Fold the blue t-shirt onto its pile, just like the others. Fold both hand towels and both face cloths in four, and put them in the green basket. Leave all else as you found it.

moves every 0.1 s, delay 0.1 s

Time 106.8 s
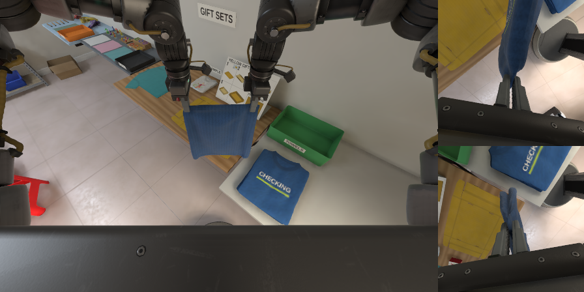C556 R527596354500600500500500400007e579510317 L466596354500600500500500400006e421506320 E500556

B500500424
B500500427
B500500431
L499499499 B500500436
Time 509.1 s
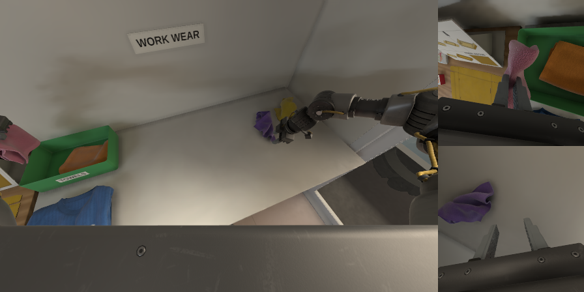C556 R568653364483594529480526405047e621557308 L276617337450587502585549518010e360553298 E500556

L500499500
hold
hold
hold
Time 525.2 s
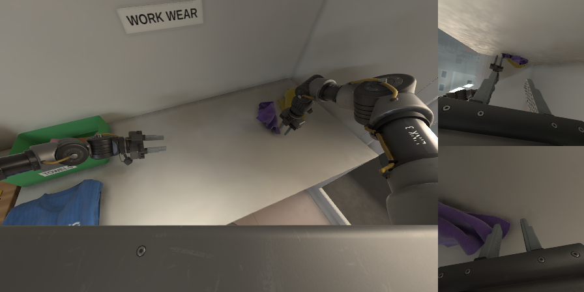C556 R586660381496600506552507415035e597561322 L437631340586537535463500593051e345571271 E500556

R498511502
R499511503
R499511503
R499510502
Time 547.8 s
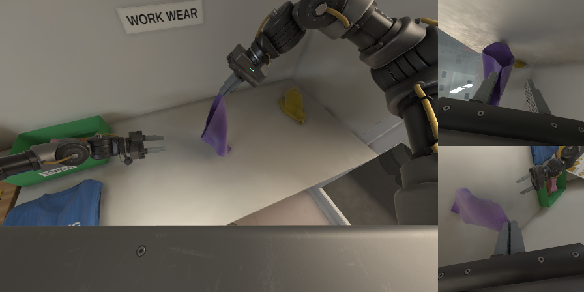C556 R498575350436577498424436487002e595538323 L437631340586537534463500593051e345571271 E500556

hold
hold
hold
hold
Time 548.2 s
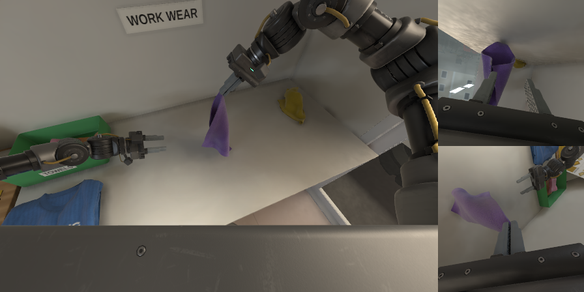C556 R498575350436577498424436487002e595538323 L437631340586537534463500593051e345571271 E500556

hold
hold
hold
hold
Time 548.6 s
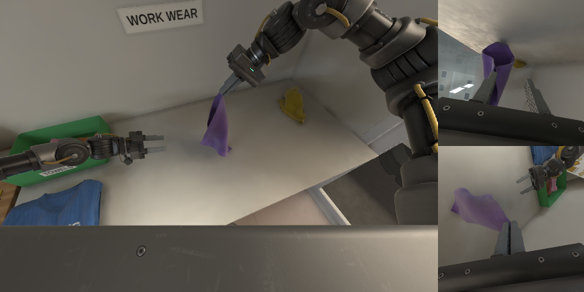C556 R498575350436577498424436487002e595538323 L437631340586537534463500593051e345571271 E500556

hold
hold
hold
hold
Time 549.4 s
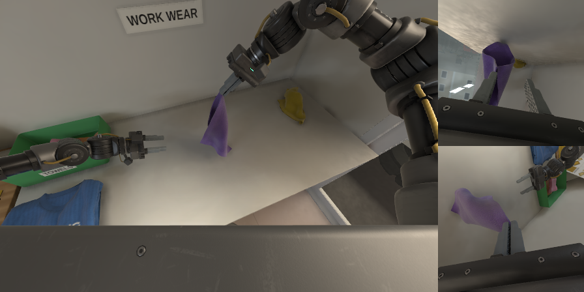C556 R498575350436577498424436487002e595538323 L437631340586537534463500593051e345571271 E500556

hold
hold
hold
hold
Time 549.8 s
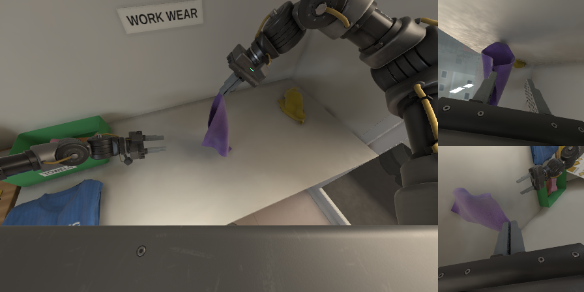C556 R498575350436577498424436487002e595538323 L437631340586537534463500593051e345571271 E500556

hold
hold
hold
hold
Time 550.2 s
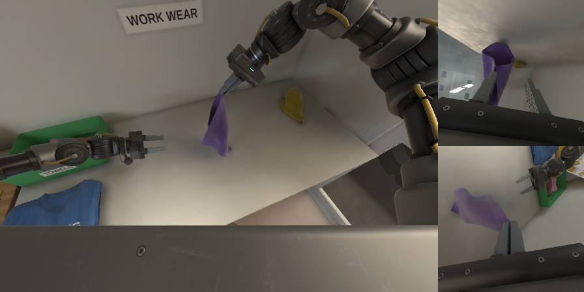C556 R498575350436577498424436487002e595538323 L437631340586537534463500593051e345571271 E500556

hold
hold
hold
hold
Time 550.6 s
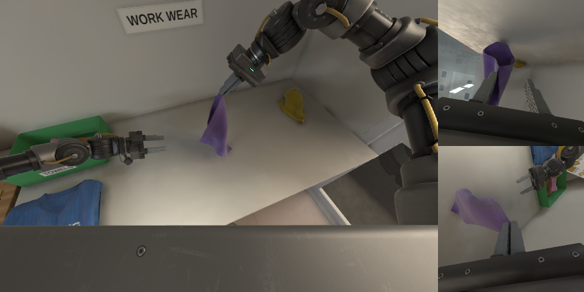C556 R498575350436577498424436487002e595538323 L437631340586537534463500593051e345571271 E500556

L504500500
L509500500500501499496
R500501500 L514500499500502497500
R500502500 L517500499501503497494
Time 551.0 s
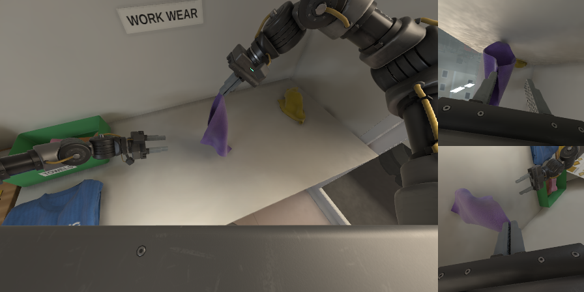C556 R498575350436577498424436487002e595538323 L440631340587536533464501593047e346573272 E500556

R500503500 L518500499501504497500
L518500499501504497500
R501502499 L518500499501503497500
R501502499 L519500499501503497497
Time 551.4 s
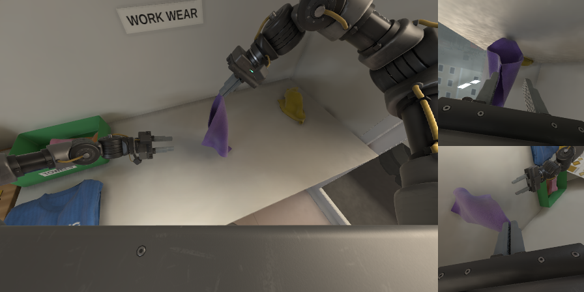C556 R498576350436577498424436487002e595539323 L448631340590531529469501595045e349576276 E500556

L519500499501503496500
R500502500 L519500499501503496500
R500502500 L518500499501504497500
R500502500 L518500499501504497495
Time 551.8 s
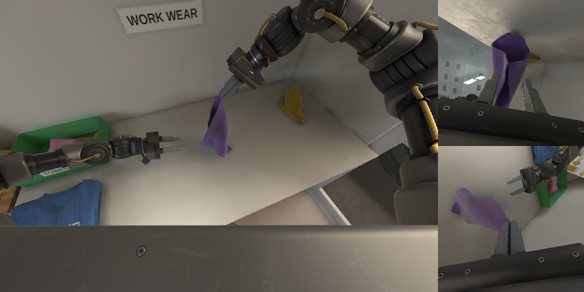C556 R498577350436577498424436487002e595540323 L456631339593526525474501597042e353580280 E500556

R500501500 L519500499501503497500
R500502500 L519500498501503497500
L515500499501503497500
R500501499 L510500500501502498500e506503507
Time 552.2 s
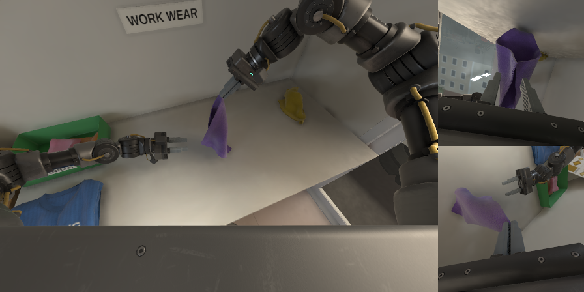C556 R498578350436577498424436487002e595540323 L463631339595522521479500598037e357584284 E500556

L505500500e503500505
hold
hold
hold
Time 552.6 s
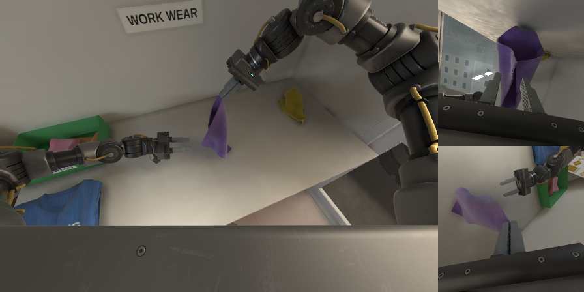C556 R498578350436577498424436487002e595540323 L464631339596521520479500598037e357584285 E500556

hold
hold
hold
hold
hold
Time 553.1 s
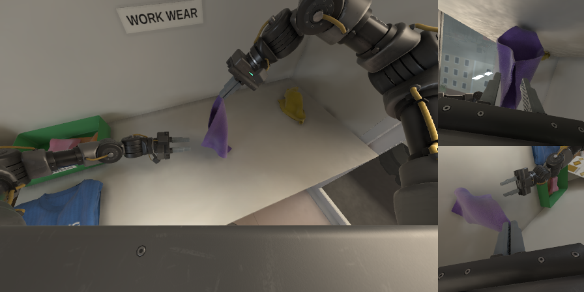C556 R498578350436577498424436487002e595540323 L464631339596521520479500598037e357584285 E500556

hold
hold
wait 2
L501500500
L502503500500501499500
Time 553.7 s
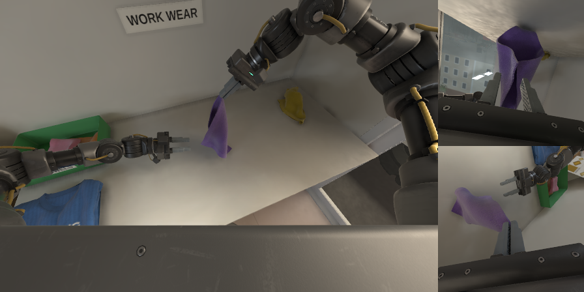C556 R498578350436577498424436487002e595540323 L464631339596521520479500598037e357584285 E500556

L504506501500503498497
L507510502501504497500
L509512503501506496500
L510512503500506495496
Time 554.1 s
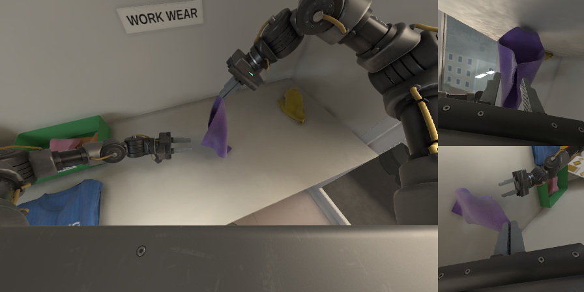C556 R498578350436577498424436487002e595540323 L466634340597517516484500599034e361588288 E500556

L510510503500506495496
L510507503501505496500
L510505503501504497500
L511503502
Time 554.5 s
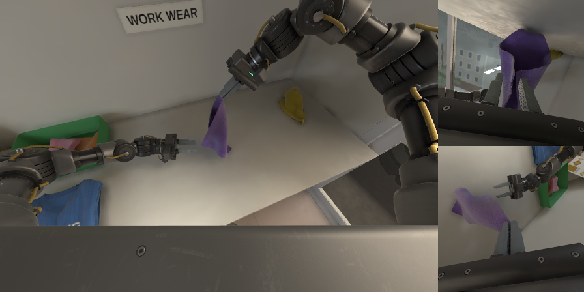C556 R498578350436577498424436487002e595540323 L471638341599511508492500600030e368592292 E500556

L511502501
L511501501
L511501501
L512500500
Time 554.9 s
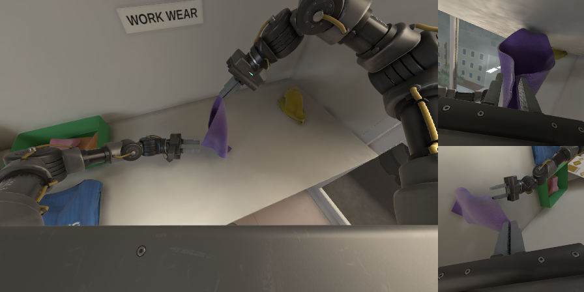C556 R498578350436577498424436487002e595540323 L475639342599510507493500600030e371594294 E500556

L511500500
L510500500
L507500499
L504500499
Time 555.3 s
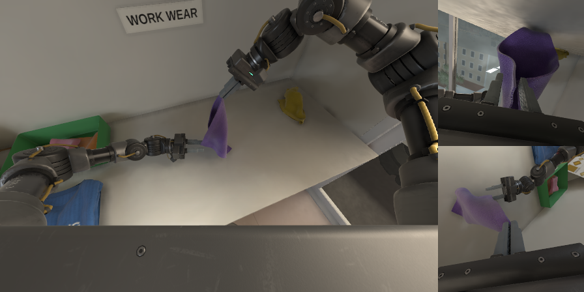C556 R498578350436577498424436487002e595540323 L480639342599510507493500600030e373595295 E500556

hold
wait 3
L500500500500500500491
L501498502
L502496503500500500482
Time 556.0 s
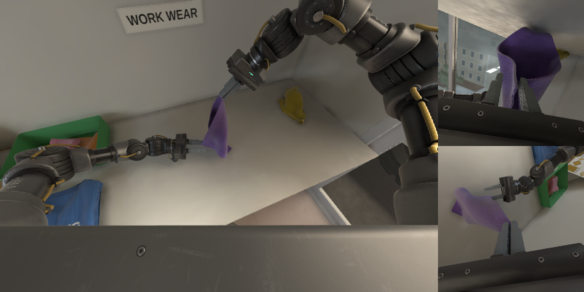C556 R498578350436577498424436487002e595540323 L480639342599510507493500600029e373595295 E500556

L502496504
L501498503500500500489
L500500503
L500500502
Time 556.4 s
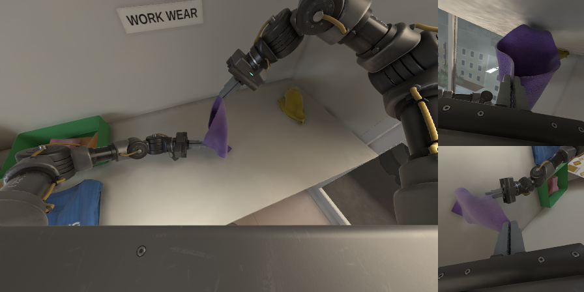C556 R498578350436577498424436487002e595540323 L481638343599510507493500600003e373595296 E500556

hold
hold
L500500500
L500499500
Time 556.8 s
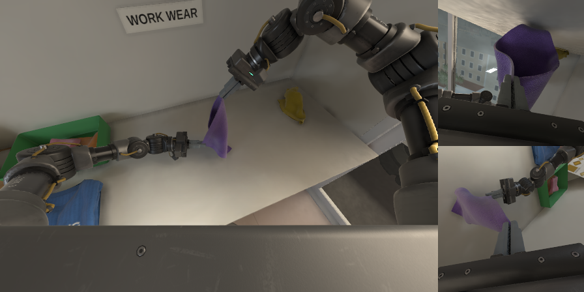C556 R498578350436577498424436487002e595540323 L481638344599510507493500600003e374595296 E500556

hold
hold
hold
hold
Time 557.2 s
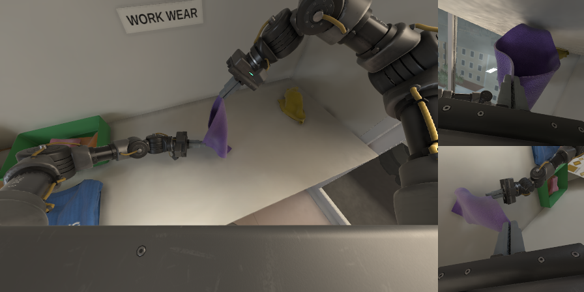C556 R498578350436577498424436487002e595540323 L481638344599510507493500600003e374595296 E500556

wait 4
L495497500500500503500
R500500499 L489493500500500505500
R499500497 L482489499499501508500e484474501
R498499496501499500500 L478486498499501510500
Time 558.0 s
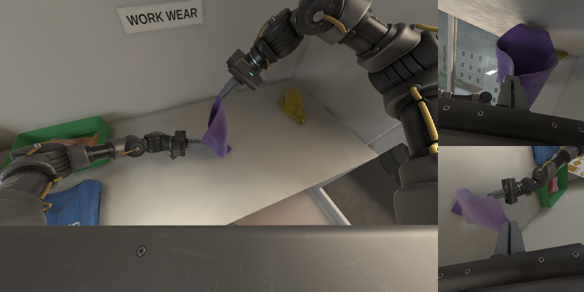C556 R498578350436577498424436487002e595540323 L478636344599515507493500600003e370589296 E500556

R498499495 L475484498499501512500
R498500495 L476484498499501512500
R498500495 L476483498500501512500
R498501495500499500500 L477483497500501513500
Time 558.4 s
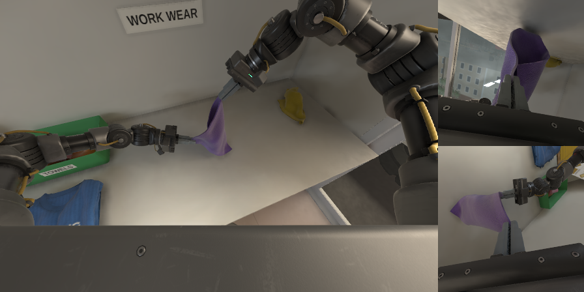C556 R497578348436577498424436485002e595541323 L468630343595531506494500600003e362576295 E500556

R498502494 L477483497499501513500
R498503494 L477482497499502513500
R498504494501500500500 L477482497499501513500
R498505494 L478482497499501514500
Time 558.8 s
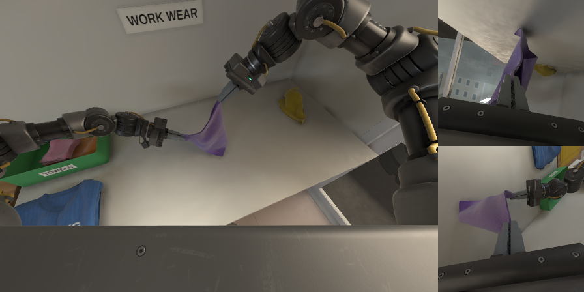C556 R496579346436577497424436484002e595542323 L458622342587548504496500600003e357564293 E500556

R498506493 L478481497499501514500e495468499
R498506493500499500500 L477480497499501514500
R497506494 L478481497500501513500
R496507493 L479481496500502513500
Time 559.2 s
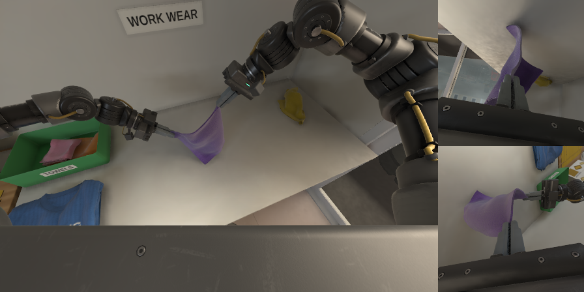C556 R495582343436577498424437483002e595544323 L448615341576565503496500600003e354552291 E500556

R495507493 L479479497499502513500
R494507494501500501500 L478478497499502514500
R494507494 L479478496500502514500
R493507493501499500500 L480478496500502513500
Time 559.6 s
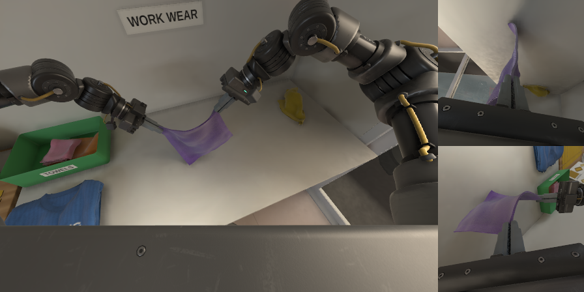C556 R493585340436576498425436483002e595547324 L439607339562578501498500600003e354542291 E500556

R492508493 L480479496499501513500
R491509492 L479479495499501513500
R490509493 L479480494500501514500e509472501
R490509493501499500500 L480480494500501515500
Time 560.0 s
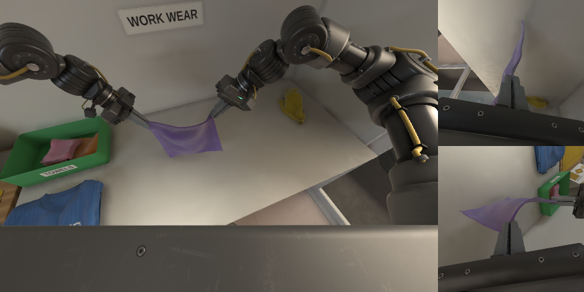C556 R490589337436577498425437482002e592549325 L430598337547588501499500600003e356532290 E500556

R491508493 L483483495499501513500
R493505495 L488488496499501510500e508480502
R496503498 L494494498
R498501499 L498498499500500502500
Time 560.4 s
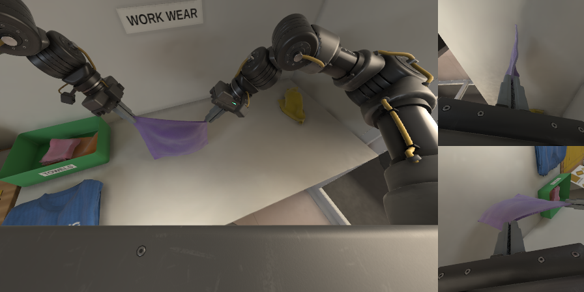C556 R486591335436577498425437480002e589550326 L423591335531595500500500600003e359523291 E500556

hold
R500500500
hold
hold
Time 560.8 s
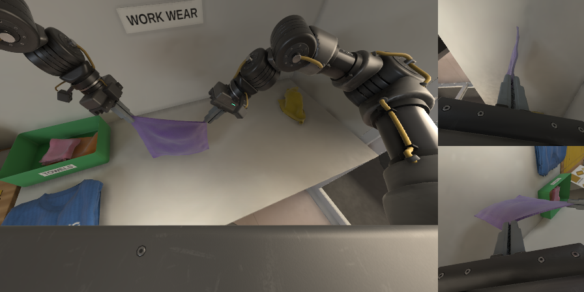C556 R486591335436577498425437480002e589550326 L423591335531595500500500600003e359523291 E500556

hold
hold
L500500500
hold
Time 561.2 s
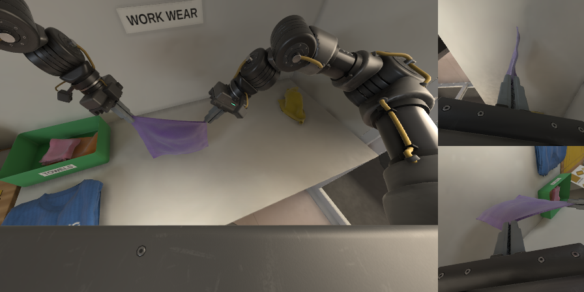C556 R486591335436577498425437480002e589550326 L423591335531595500500500600003e359523291 E500556

hold
hold
hold
hold
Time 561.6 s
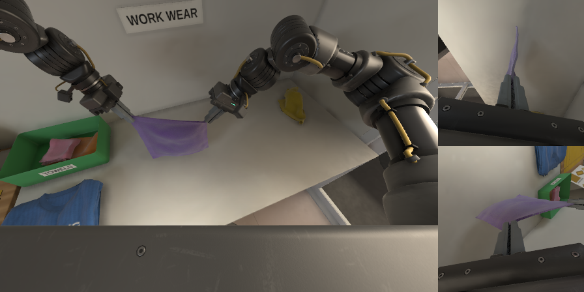C556 R486591335436577498425437480002e589550326 L423591335531595500500500600003e359523291 E500556

hold
hold
hold
hold
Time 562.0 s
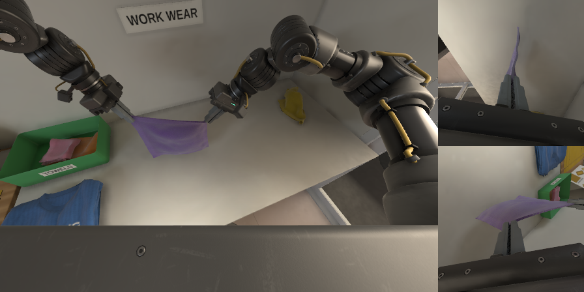C556 R486591335436577498425437480002e589550326 L423591335531595500500500600003e359523291 E500556

hold
hold
hold
hold
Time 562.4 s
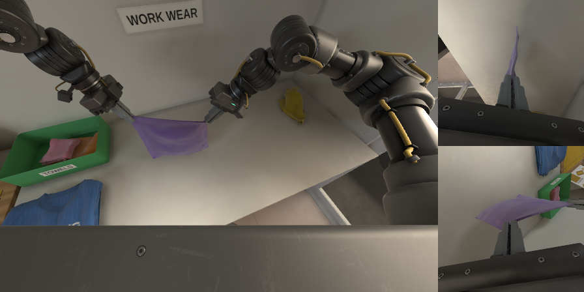C556 R486591335436577498425437480002e589550326 L423591335531595500500500600003e359523291 E500556

R500501497 L501503497
R500503495 L501507495500501500500
R500506494 L501511494
R499508494e501503500 L501513494
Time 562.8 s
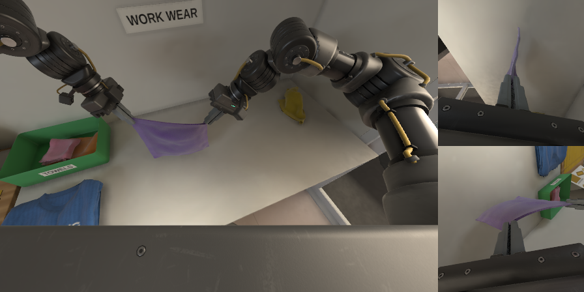C556 R486592334436577498425437480002e589552326 L424593334531595500500500600003e358524291 E500556

R499510497e501504499 L500514497
R500510501 L500513501
R501512505 L500513504
R501514507 L500513507
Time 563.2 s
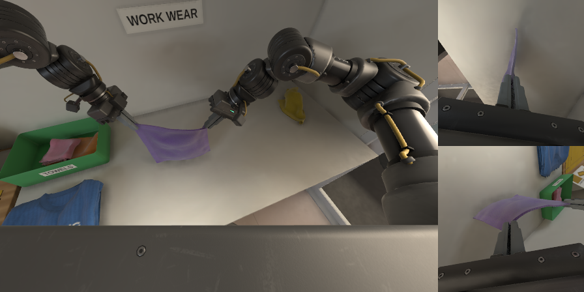C556 R486597334436577498425437480002e590554326 L424599334531595500500500600003e358527292 E500556

R500515510499501500500 L500514510
R500515512498502500500 L500515512
R500517515498502500500 L500517515
R500518518498502500500 L500517518
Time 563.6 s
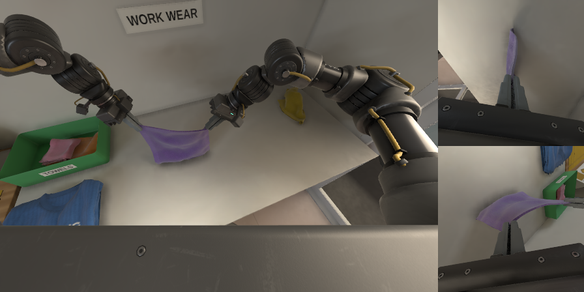C556 R486604339436577498425437483002e589559326 L424606339531595500500500600003e360531295 E500556

R500518521498503500500 L500518521
R500518522498503500500 L500518522
R500518522498503500500 L500519521
R501518521498503500500 L501518521e513505514
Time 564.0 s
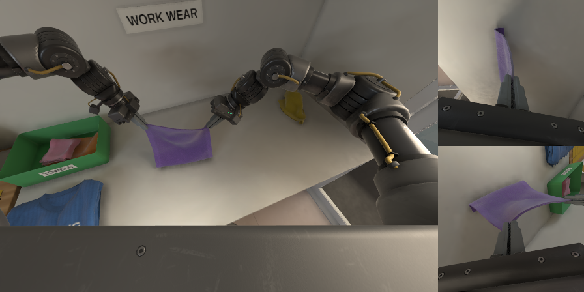C556 R486611347436577497424436488002e586563326 L424613347531595499500501600003e364534301 E500556

R501518520498503500500 L500518520
R500517519498504500500 L500517519
R500517518498504500500 L500517518
R500517518497504500500 L500517518
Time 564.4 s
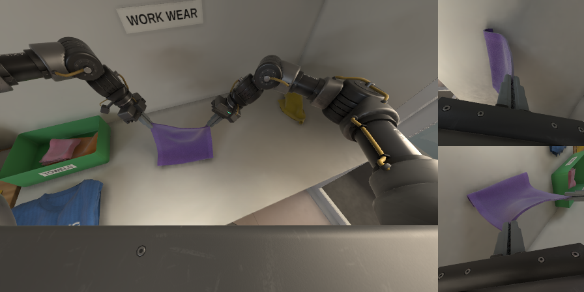C556 R486619356436577498424436494002e583566326 L424621356531595499500500600003e369537306 E500556

R500518518497504500500 L500518518
R500517518497503500500 L500517518
R500517519498503500500 L500517518
R500517519498504500500e487501503 L500517518
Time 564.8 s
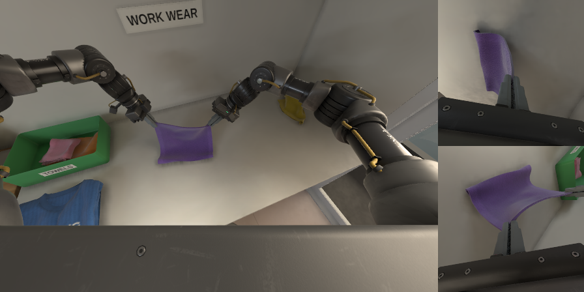C556 R486626364435576497424435500002e578569327 L424628364531595499501500600003e375542311 E500556

R500518518497504499500 L500518518
R500517518497504500500 L501517518
R500514514498503500500 L500514515
R501510510499502500500 L500510510
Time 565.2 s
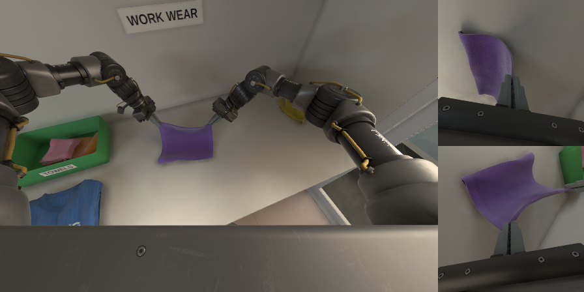C556 R486633371436577497424436506002e572570327 L424635371531595499500501600003e382546316 E500556

R501504505 L500504505
R500501501500501500500 L500501501
hold
hold
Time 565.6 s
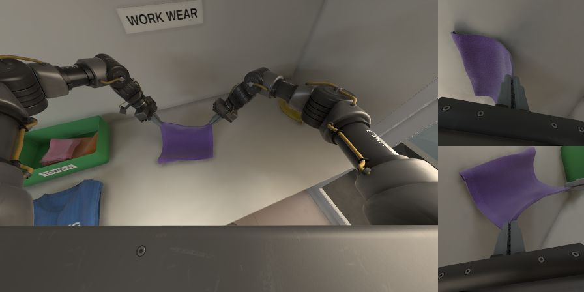C556 R486635372436577498424436508002e571570327 L424637372531595500500500600003e383547317 E500556

hold
hold
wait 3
R500495496500499500500 L500495496
R500490492501498500500 L500489492
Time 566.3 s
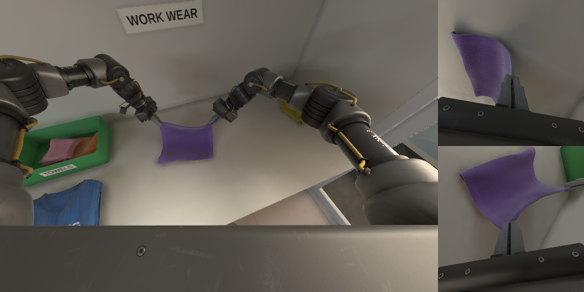C556 R486634372436577498424436507002e571570327 L424637372531595500500500600003e382547317 E500556

R500483487503497500500 L500483486
R501480482503496500500 L500479482
R501478480503496500500 L500477481
R500478481503496500500 L500478482e486483488
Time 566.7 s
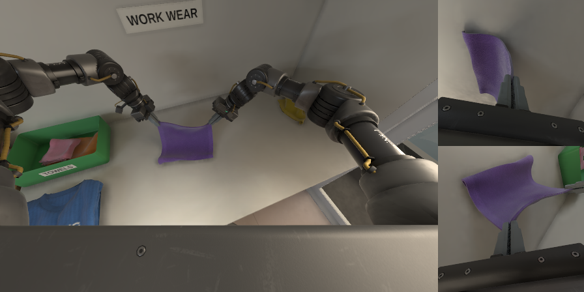C556 R486627366436577498423436501002e578568327 L424629366531595500500500600003e376542312 E500556

R500479482504496500500 L501480482e486486488
R500479482504496500500 L500480481e487489488
R500481481503495500500 L500480481e486489487
R500481482503495500500 L500481482
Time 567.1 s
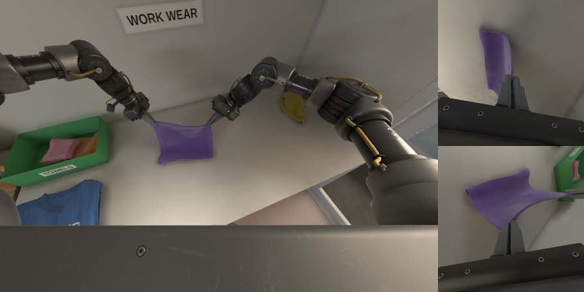C556 R486619358436577498423436494002e582565326 L424621358531595500500500600003e370537307 E500556

R500482483503496501500 L500482483
R500483483503496501500 L500483482
R501485482503496500500 L500484482
R500484482503496500500 L501484483
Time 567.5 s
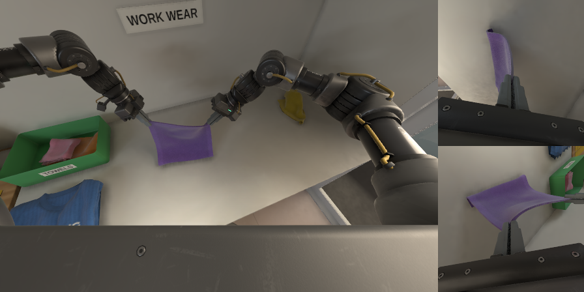C556 R486611351436577498424436486002e586562326 L423613351531595500500500600003e365533302 E500556

R500485482503496500500 L500485483
R500486483503496500500e505488500 L500486482
R500487484503496500500e504490500 L500487483
R500487483503496500500e503492500 L500487483
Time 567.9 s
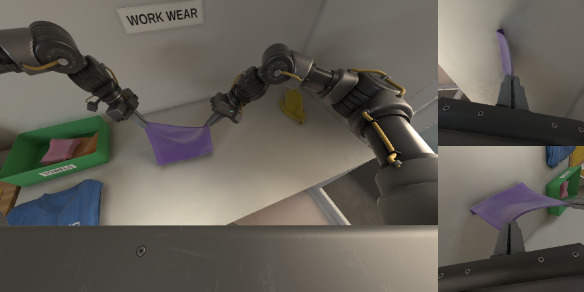C556 R486605344436577498425437479002e588558326 L424607344531595500500500600003e362531297 E500556

R500487483503496500500 L500487484
R500487484503496500500 L501488484
R500489484502496500500 L501489484
R500489484502496500500 L500489484
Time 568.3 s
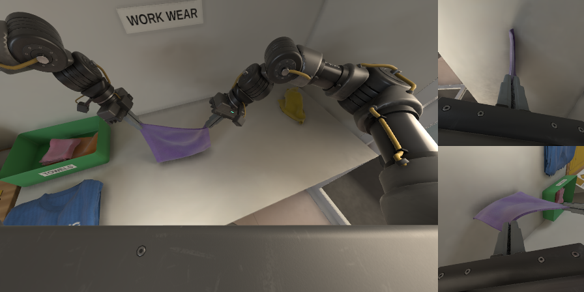C556 R486600337436577498426438472002e589555326 L424602337531595500500500600003e359529293 E500556

R500490484503497500500 L500490484
R500490484503497500500 L500490484
R500493487502497500500 L500492487
R500495491501498501500 L500495491
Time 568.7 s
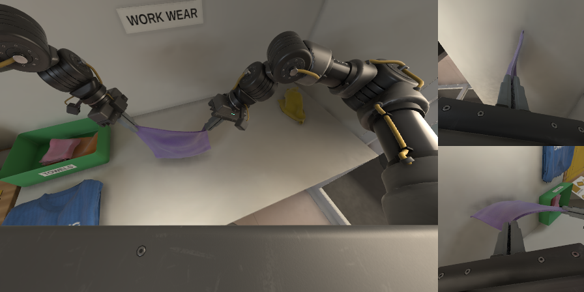C556 R486596330436577498428439467002e590553326 L424598331531595500500500600003e356528289 E500556

L500498495
R501499499500499500500
hold
hold
